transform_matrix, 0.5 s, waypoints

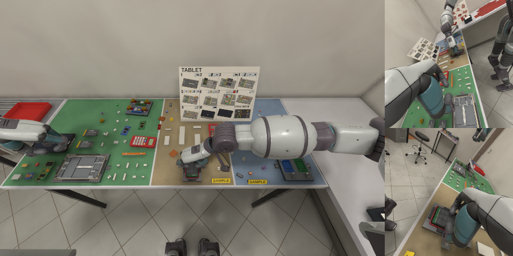R 386 1 23, 0 0 -100, 7 100 0, 12, tips 24 35 133, 26 81 134, 9 54 93. L 357 476 225, 0 0 -100, -35 94 0, 8, tips 24 -38 133, 26 -79 135, 9 -54 93. Base. Head 0 53. Camera 121 0 666, 61 0 -80, 0 -100 0
right matrix: -0.998 0.068 0.000 0.386 0.068 0.998 0.002 0.001 0.000 0.002 -1.000 0.023; gripper: 0.012; thumb: 0.024 0.035 0.133; index: 0.026 0.081 0.134; middle: 0.009 0.054 0.093
left matrix: -0.939 -0.345 0.004 0.357 -0.345 0.939 0.002 0.476 -0.004 0.000 -1.000 0.225; gripper: 0.008; thumb: 0.024 -0.038 0.133; index: 0.026 -0.079 0.135; middle: 0.009 -0.054 0.093
base: 0.000 0.000 0.000
head: 0.001 0.921

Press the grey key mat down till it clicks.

right matrix: -0.998 0.068 -0.001 0.386 0.068 0.998 -0.001 0.000 0.001 -0.001 -1.000 0.011; gripper: 0.014; thumb: 0.024 0.034 0.133; index: 0.025 0.083 0.137
left matrix: -0.939 -0.345 0.003 0.357 -0.345 0.939 0.001 0.476 -0.003 0.000 -1.000 0.225; gripper: 0.009
